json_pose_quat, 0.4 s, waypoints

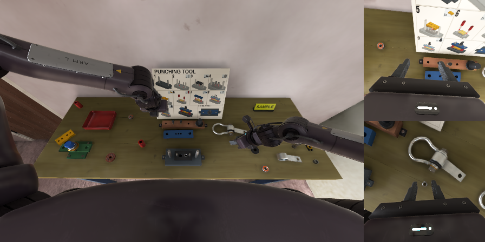R 388 -285 55, 32 18 -93, 50 -87 0, 37. L 508 119 154, 42 0 -91, -1 -100 -1, 77. Base. Head 0 57. Camera 125 -2 652, 54 0 -84, 0 -100 0
{"right": {"position": [0.388, -0.285, 0.055], "rotation": [0.048, -0.949, -0.254, -0.183], "gripper": 0.037}, "left": {"position": [0.508, 0.119, 0.154], "rotation": [0.003, -0.977, 0.005, -0.215], "gripper": 0.077}, "base": [0.000, 0.000, 0.000], "head": [0.000, 0.995]}

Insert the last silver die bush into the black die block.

{"right": {"position": [0.388, -0.283, 0.021], "rotation": [0.048, -0.949, -0.251, -0.184]}, "head": [0.002, 0.992]}
